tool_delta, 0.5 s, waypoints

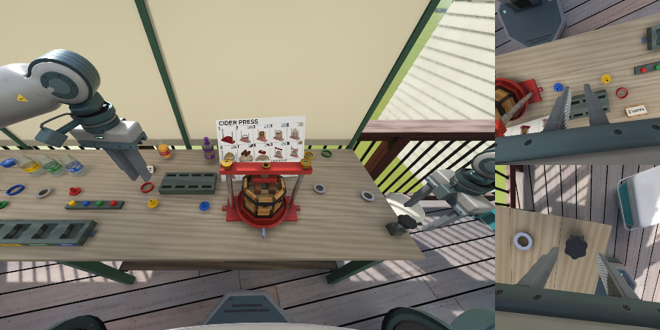R 583 526 265, 0 100 0, 2 0 -100, 76. L -304 358 302, 0 100 0, -100 0 9, 26. Base. Head -1 46. Camera 664, 0 72 69, 100 0 0

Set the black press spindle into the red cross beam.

R502497553500500502500 L500500500 B500500500
